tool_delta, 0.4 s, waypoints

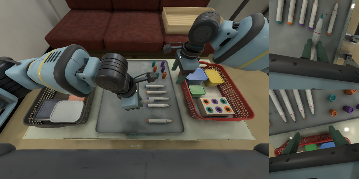R 206 347 283, 1 100 -2, -1 2 100, 78. L 22 364 146, 36 93 1, 1 0 -100, 15. Base. Head 0 60. Camera 468, 0 87 50, 100 0 0

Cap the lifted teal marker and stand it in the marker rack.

R557561536499500500459 L432479419500537500485 B500500500 E500500
